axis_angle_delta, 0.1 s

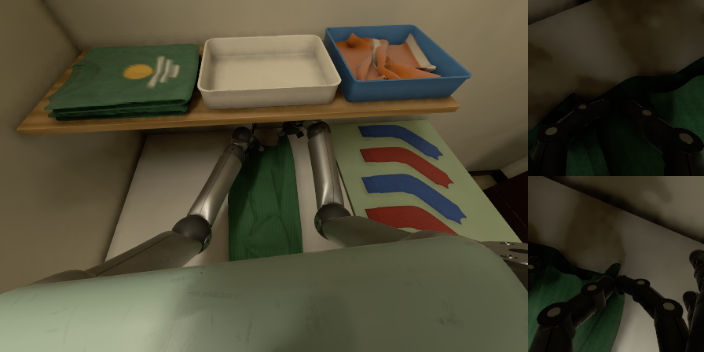R 708 -170 845, 48 15 -86, 42 -91 8, 0, tips 0 -10 145, 23 78 145, 0 6 148, -23 77 145. L 699 -26 770, 50 -19 -85, -47 -88 -7, 11, tips 0 15 145, 23 -102 129, 0 -14 147, -23 -102 130. Base. Head -6 59. Camera 122 -8 1458, 51 -6 -86, -11 -99 0

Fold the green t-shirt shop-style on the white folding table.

right position: 0.1 0.3 0.0; gripper: 0.0; thumb: 0.0 3.3 -2.2; index: 0.0 0.0 0.0; middle: 0.0 -4.8 -4.1; ring: 0.0 0.0 0.0
left position: 0.0 0.1 0.2; rotation: 0.95 0.30 0.05 0.2; gripper: 1.3; thumb: 0.0 0.2 0.0; index: 0.0 0.0 0.0; middle: 0.0 0.0 0.0; ring: 0.0 -0.1 -0.1
base: 0.0 0.0 0.0
